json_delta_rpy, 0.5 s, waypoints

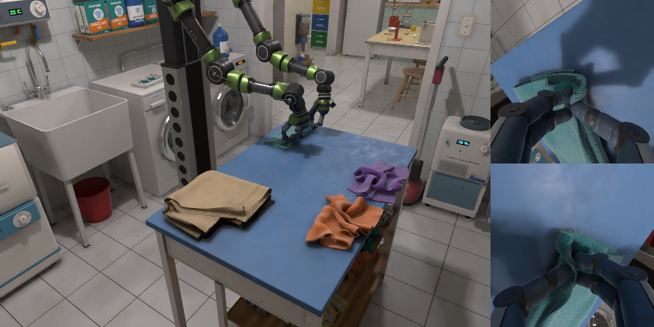R 580 -94 904, -39 -1 -92, -79 -50 34, 1, tips 0 -9 141, 12 11 145, -12 8 144. L 597 108 904, -39 0 -92, 80 -50 -33, 0, tips 0 7 141, 12 -9 144, -12 -6 144. Base. Camera 1268 -1390 1638, -51 70 -51, 82 57 -3

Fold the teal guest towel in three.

{"right": {"position": {"x": 5.5, "y": -4.6, "z": -13.8}, "rotation": {"roll": -0.3, "pitch": 0.0, "yaw": 0.0}, "grip": 0.00, "thumb": {"thumb_x": 0.0, "thumb_y": 22.5, "thumb_z": -12.9}, "index": {"index_x": 0.0, "index_y": -19.2, "index_z": -9.5}, "middle": {"middle_x": 0.0, "middle_y": -16.3, "middle_z": -8.6}}, "left": {"position": {"x": 5.2, "y": 2.7, "z": -13.1}, "rotation": {"roll": 0.3, "pitch": -0.2, "yaw": 0.1}, "thumb": {"thumb_x": 0.0, "thumb_y": -21.7, "thumb_z": -13.0}, "index": {"index_x": 0.0, "index_y": 19.4, "index_z": -10.0}, "middle": {"middle_x": 0.0, "middle_y": 16.3, "middle_z": -8.7}}, "base": {"forward": 0.3, "left": -0.4, "turn_left": 0.0}}
